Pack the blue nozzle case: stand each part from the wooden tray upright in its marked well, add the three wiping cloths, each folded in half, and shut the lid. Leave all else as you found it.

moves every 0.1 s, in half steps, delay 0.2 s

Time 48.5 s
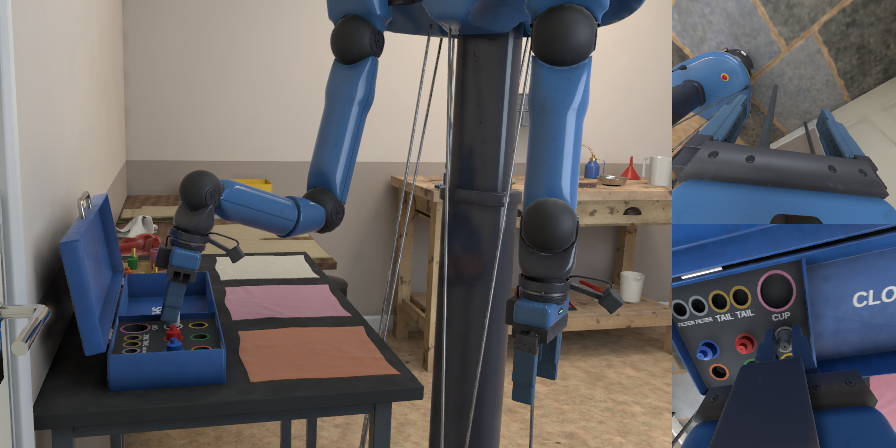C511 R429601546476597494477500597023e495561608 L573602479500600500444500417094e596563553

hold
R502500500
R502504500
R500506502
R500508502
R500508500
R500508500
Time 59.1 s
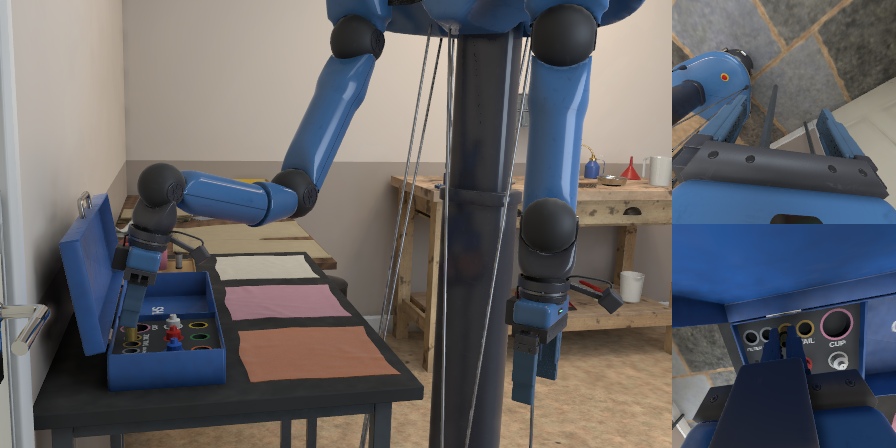C511 R418597522476597494477500597011e481550587 L573602479500600500444500417094e596563553

hold
R500502502
R502506502
hold
R500502500
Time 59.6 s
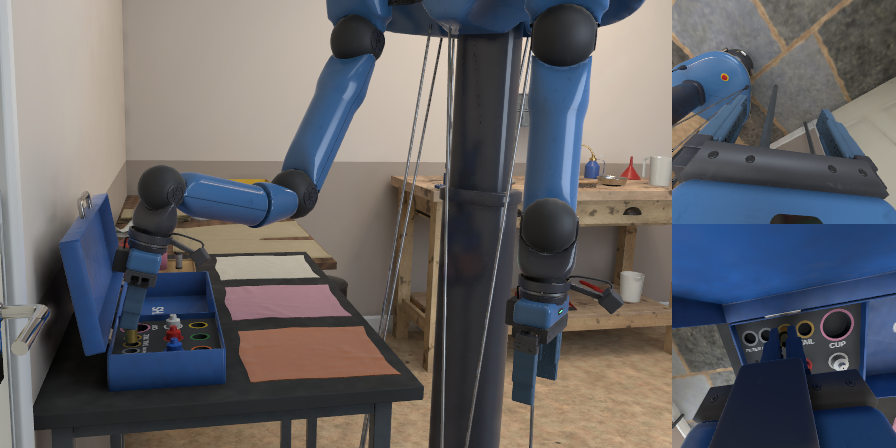C511 R418597522476597494477500597011e481550588 L573602479500600500444500417094e596563553

R500500500
hold
hold
hold
hold
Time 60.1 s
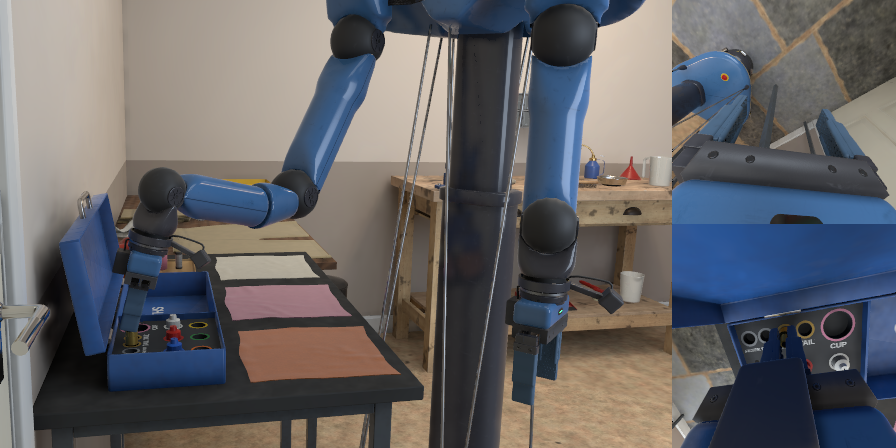C511 R418598522476597494477500597011e481550588 L573602479500600500444500417094e596563553

R500500502
R500502502
R500506500
R500508500
R500508500
R500508500
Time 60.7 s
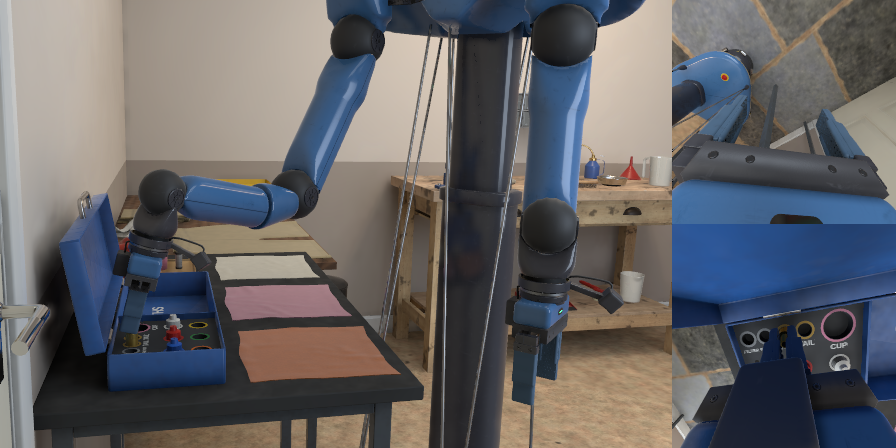C511 R418599522476597494477500597011e481550588 L573602479500600500444500417094e596563553

R500508500
R502508500
R502508502
R500508502
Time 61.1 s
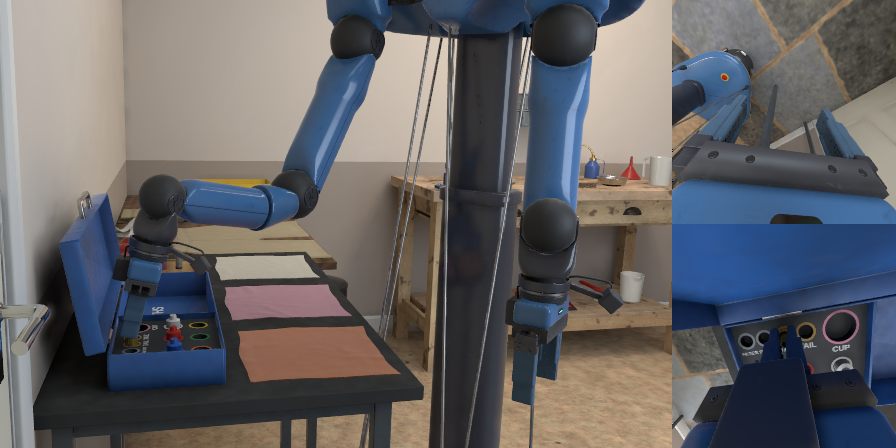C511 R418601522476597494477500597011e481550588 L573602479500600500444500417094e596563553

R500510500
hold
R498500500
hold
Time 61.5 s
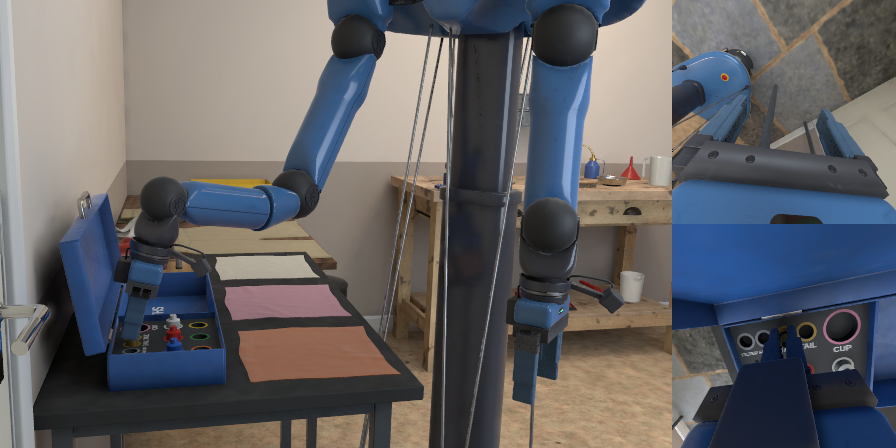C511 R418602522475597494477500597011e481550588 L573602479500600500444500417094e596563553

hold
hold
hold
hold
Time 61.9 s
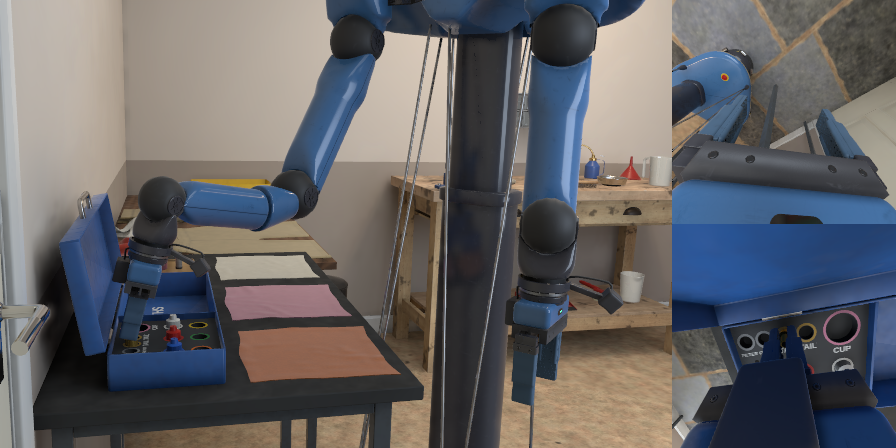C511 R418602522476597494477500597011e481550588 L573602479500600500444500417094e596563553

R500500500500500500509
hold
hold
hold
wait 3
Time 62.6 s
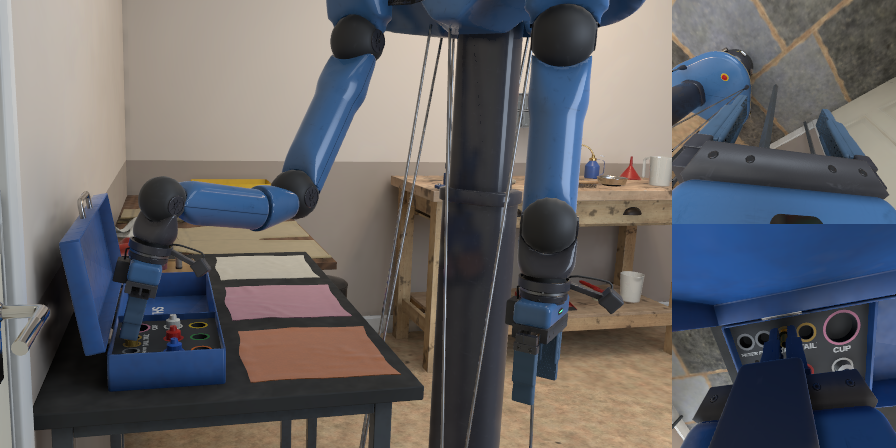C511 R418602522476597494477500597011e481550588 L573602479500600500444500417094e596563553

hold
R502500502
hold
R500500500
hold
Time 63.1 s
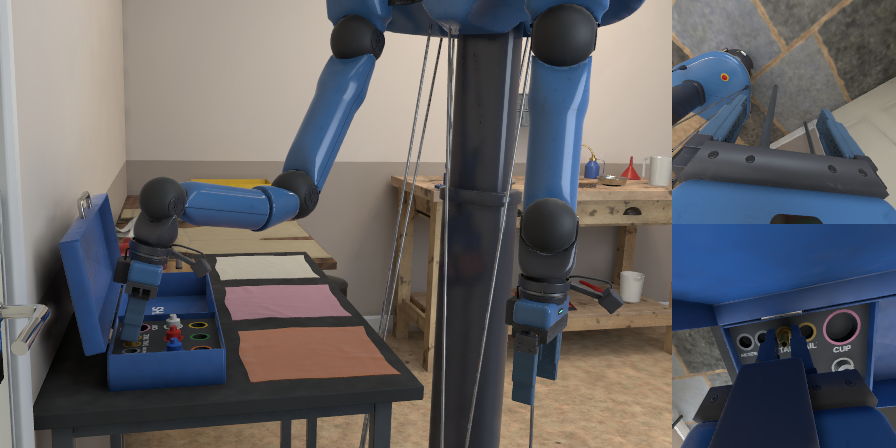C511 R418602522476597494477500597020e481550588 L573602479500600500444500417094e596563553

hold
R500488500
R500476502
R499462508
R499454518
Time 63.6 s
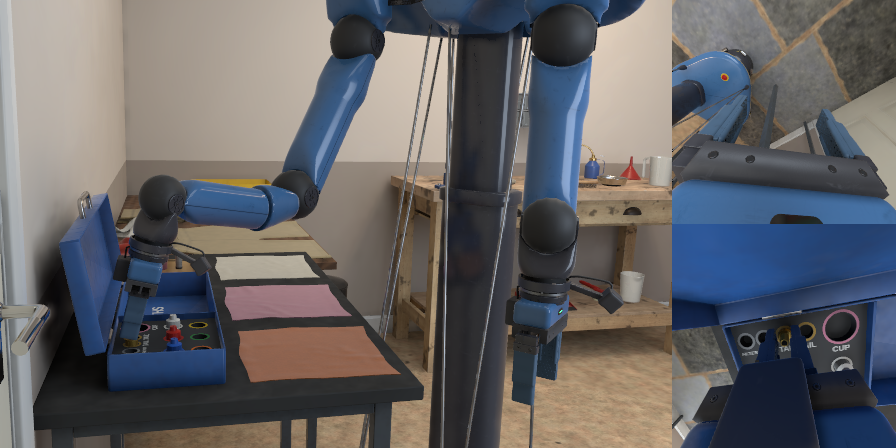C511 R418600522476597494477500597020e481550588 L573602479500600500444500417094e596563553

R496466549
R490486580
R487498597
R486500601
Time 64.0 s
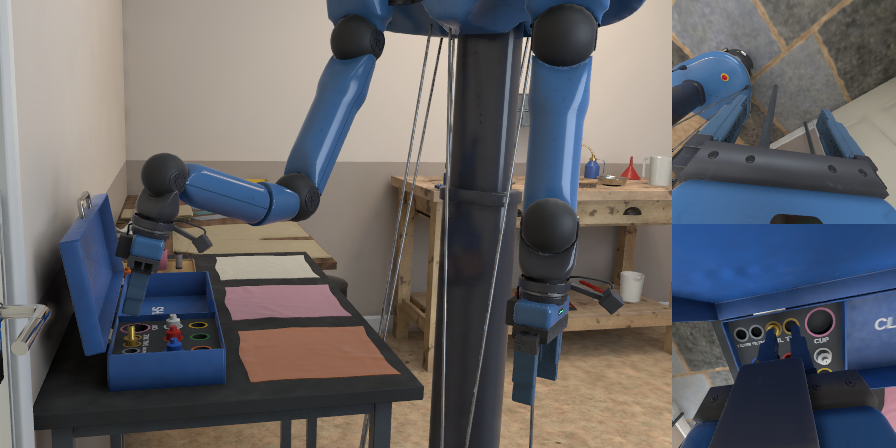C511 R417593530476597494477500597020e482552591 L573602479500600500444500417094e596563553

R482500602
R479500600
R477502601
R475502601
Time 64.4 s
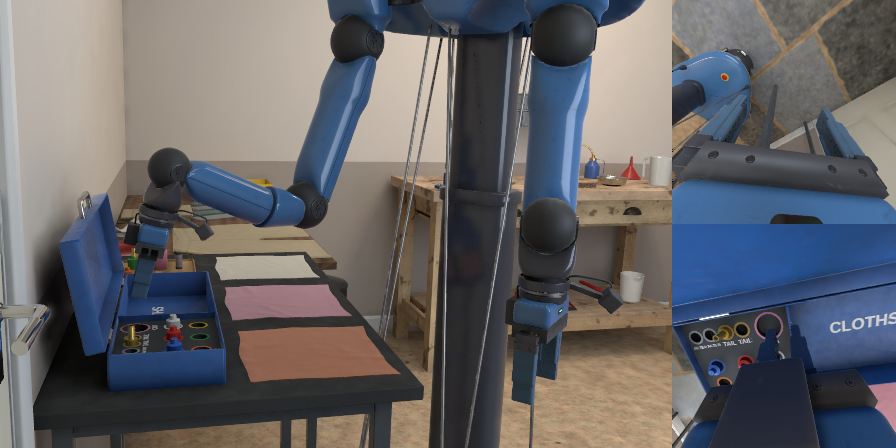C511 R414593552476597494477501597020e486558604 L573602479500600500444500417094e596563553

R475500601
R475500601
R475500601
R475500599
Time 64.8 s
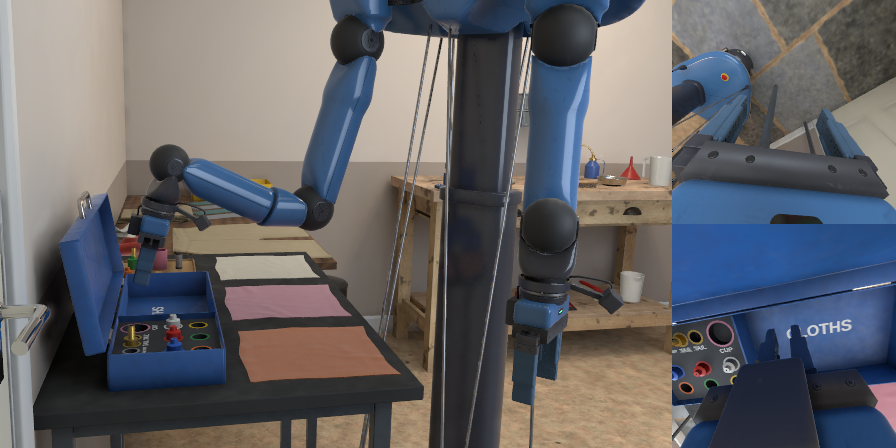C511 R408593575476597494477501597020e489561614 L573602479500600500444500417094e596563553

R475500599
R475500599
R475500601
R475500601
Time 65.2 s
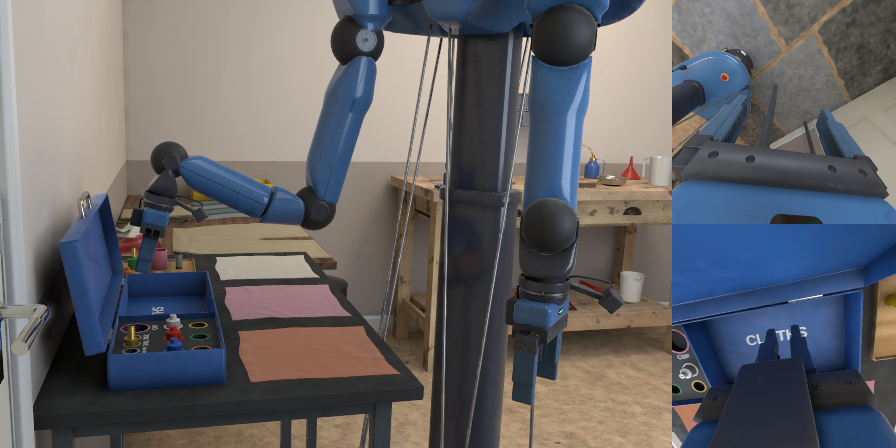C511 R403593597476597494477501597020e490562620 L573602479500600500444500417094e596563553

R475500599
R475500599
R475500601
R475500601
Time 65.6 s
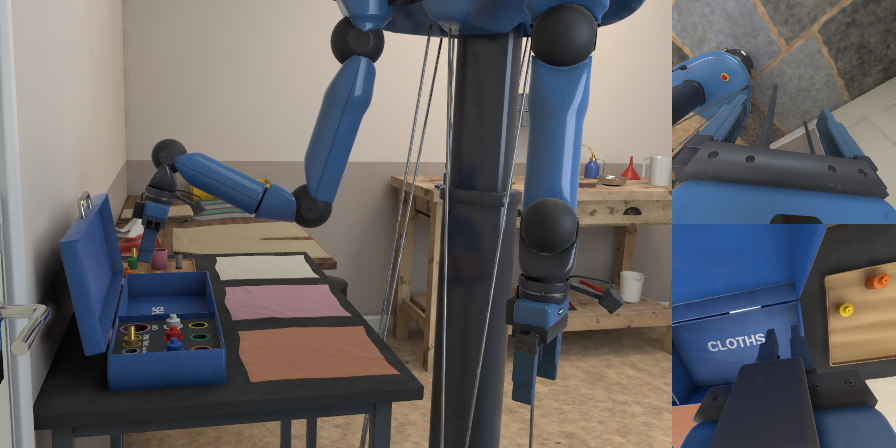C511 R398593620476597494477501597020e488561625 L573602479500600500444500417094e596563553

R473498599
R471500598500500500503
R467500596
R463500597
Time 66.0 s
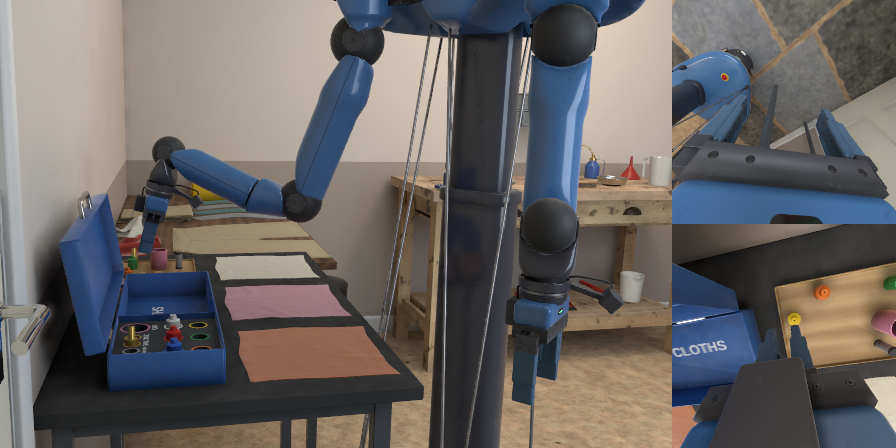C511 R392593642476597493477501597020e482560631 L573602479500600500444500417094e596563553

R458502596
R456502594
R456500592
R456500592
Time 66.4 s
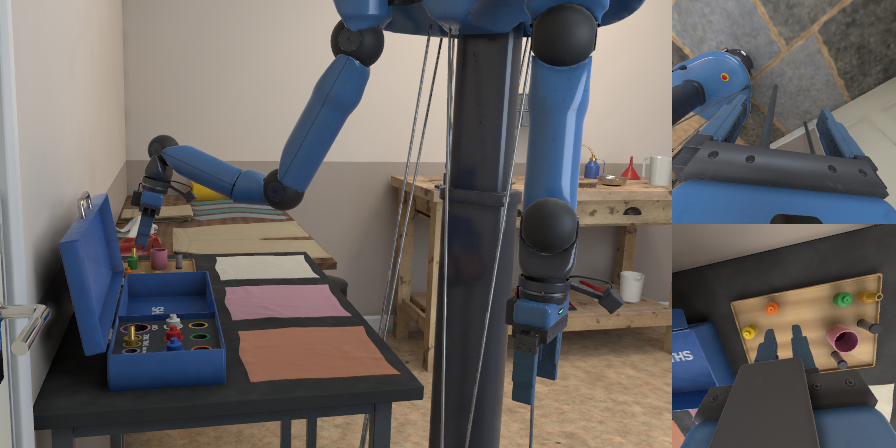C511 R385594661476597493476501597023e472555640 L573602479500600500444500417094e596563553

R455502590
R456504584
R463512573
R471524559
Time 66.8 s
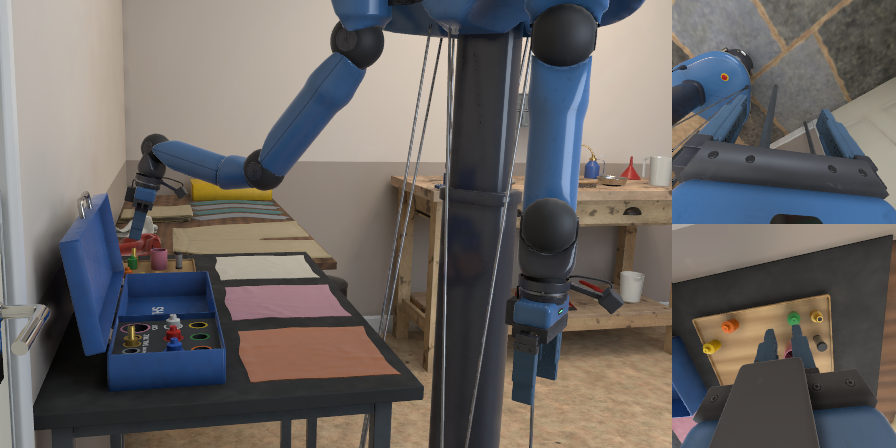C511 R374594684476597493476501597023e460545651 L573602479500600500444500417094e596563553

R483538535
R492546511
R496544501
R500534498
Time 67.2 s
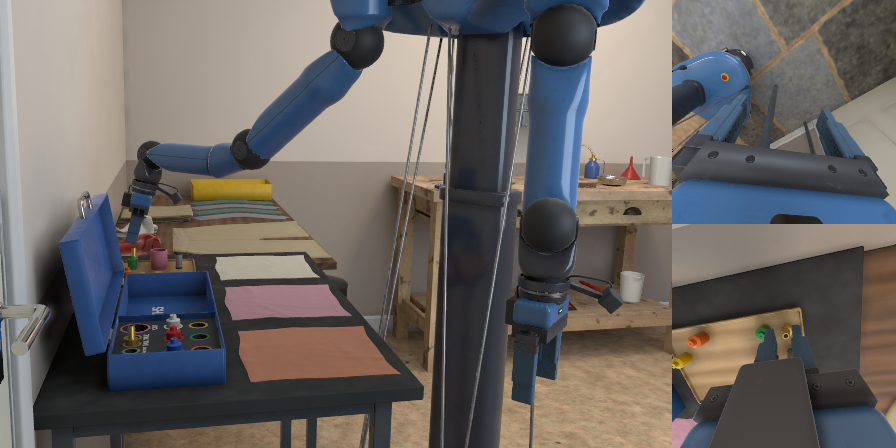C511 R369601695476597493476501597023e452534660 L573602479500600500444500417094e596563553

R500522498
R500512500
R500506500
hold
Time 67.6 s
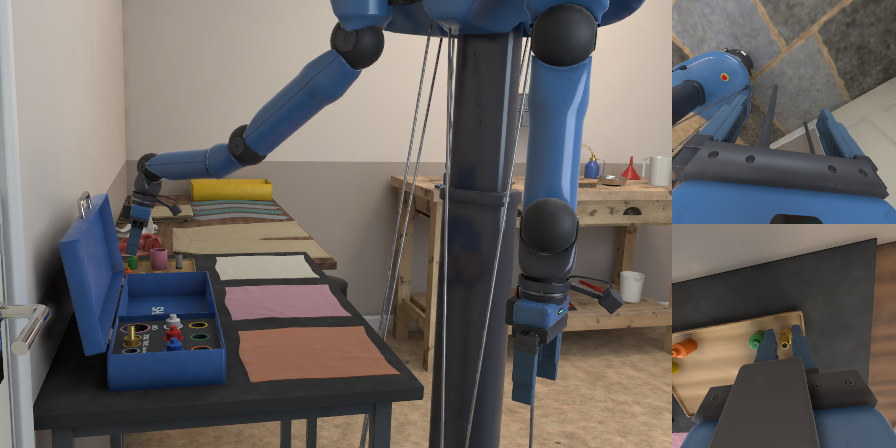C511 R368608695476597494477501597023e450532661 L573602479500600500444500417094e596563553

hold
hold
R502500500500500500495
hold
hold
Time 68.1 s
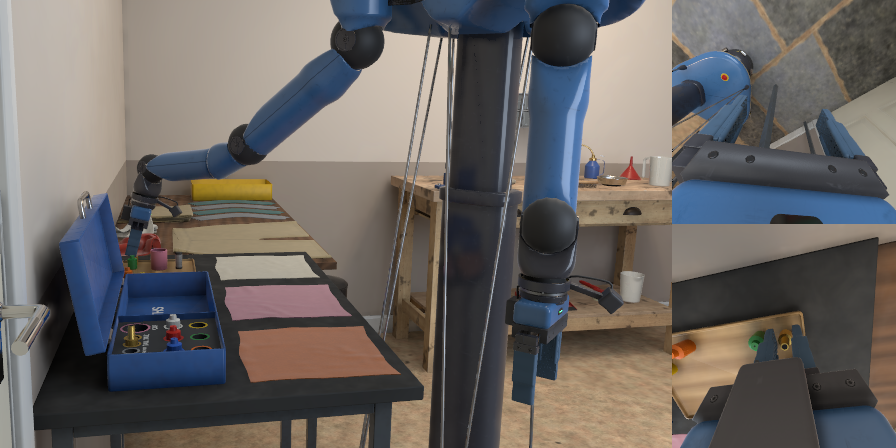C511 R368608695476597494477501597023e450531661 L573602479500600500444500417094e596563553

R498498500500500500495
hold
R500500500500500500496
hold
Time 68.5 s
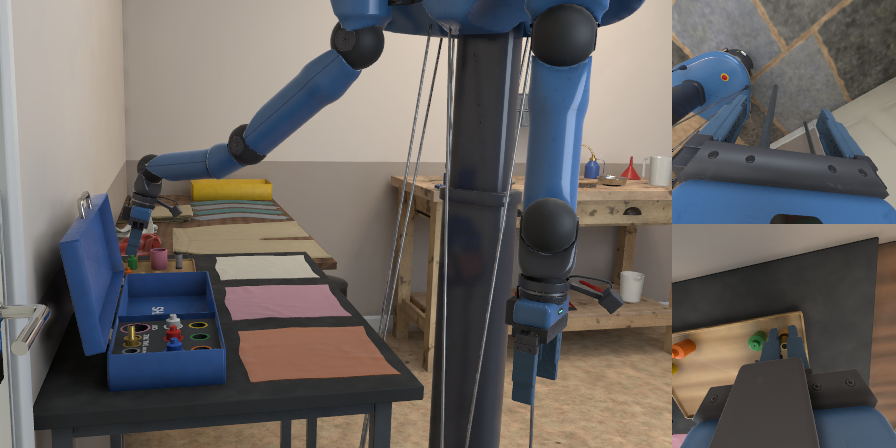C511 R368608695476597494477501597013e450531661 L573602479500600500444500417094e596563553

hold
hold
R502500500500500500497
hold
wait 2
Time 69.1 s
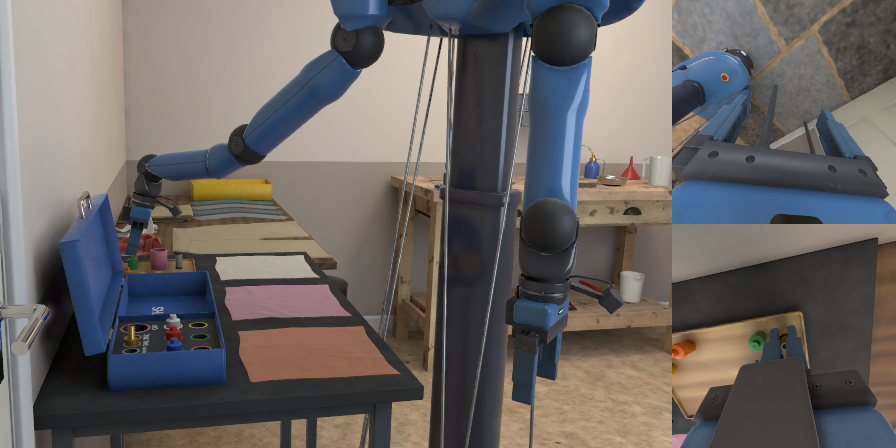C511 R368608695476597494477501597011e450531661 L573602479500600500444500417094e596563553

R500490500
R500478500
R498460500
R500444498
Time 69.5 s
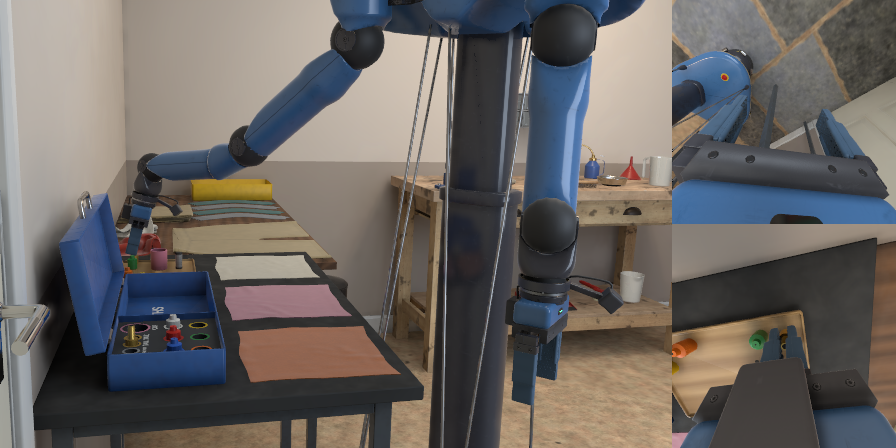C511 R368607695476597494477501597011e450532660 L573602479500600500444500417094e596563553

R506430489
R514424475
R526444447
R536470421
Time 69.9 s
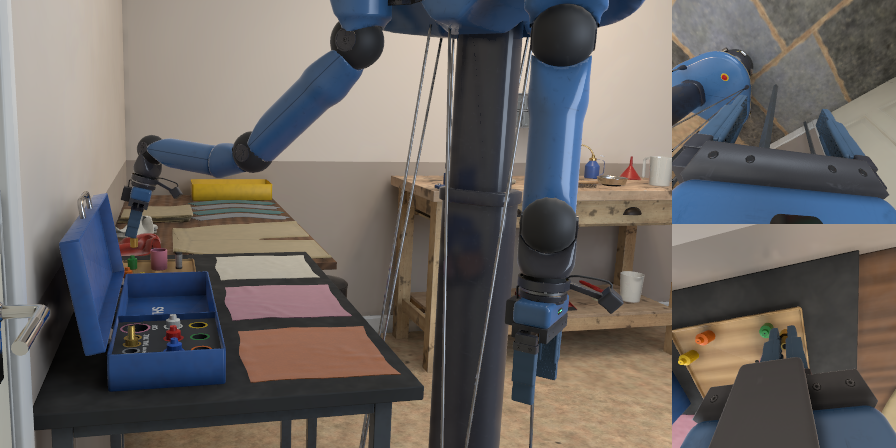C511 R369594693476597494477500597011e453535659 L573602479500600500444500417094e596563553

R544488408
R546494406
R546496406
R546496408
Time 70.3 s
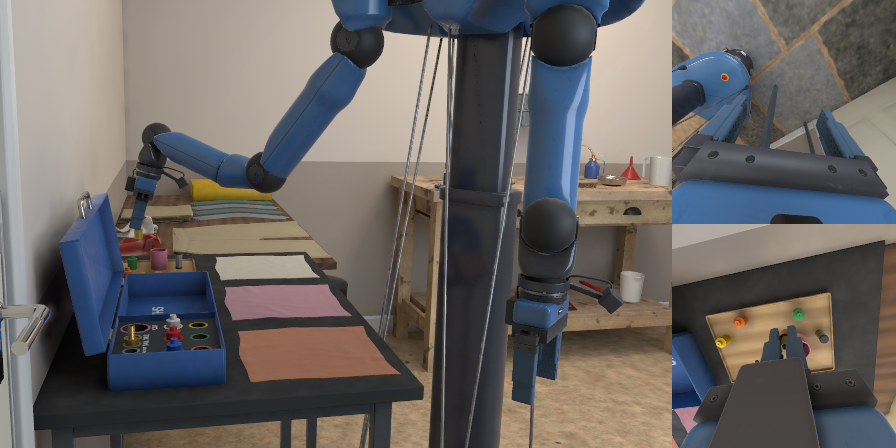C511 R377587676476597494477500597011e462546649 L573602479500600500444500417094e596563553

R544498406
R542498404
R537500403
R533500402
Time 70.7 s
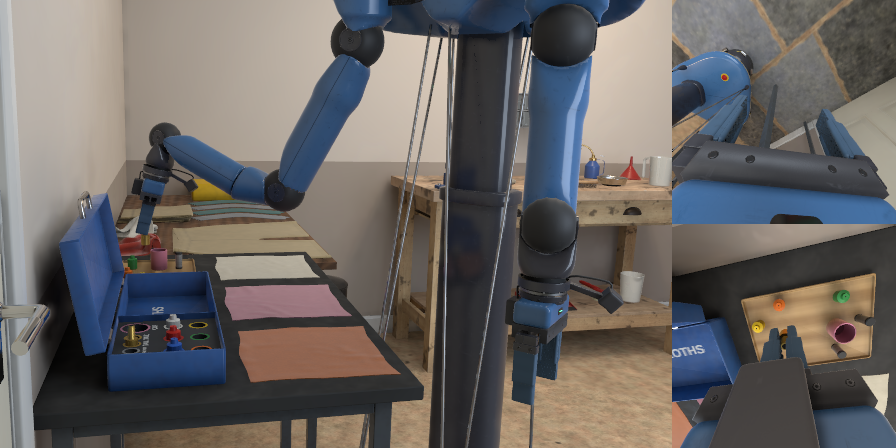C511 R387586655476597494477500597011e473555639 L573602479500600500444500417094e596563553

R531500400
R527500401
R525500401
R525500401
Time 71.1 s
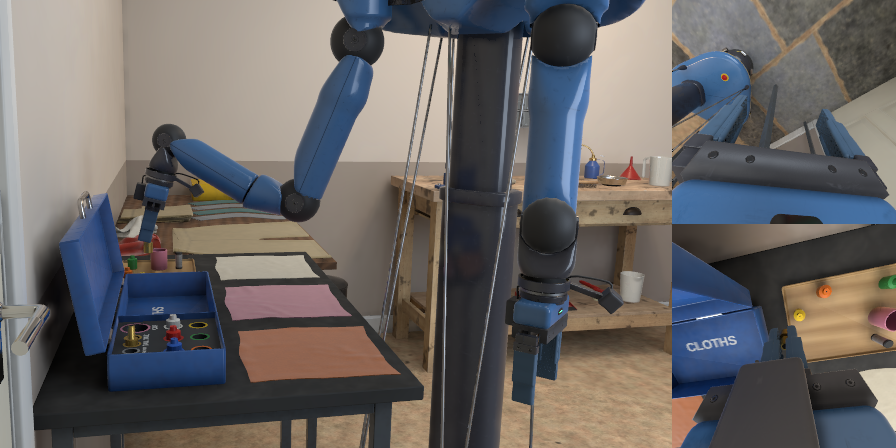C511 R394586633476597494477500597011e481559630 L573602479500600500444500417094e596563553

R525500401
R525500401
R525500401500500500500
R525500401
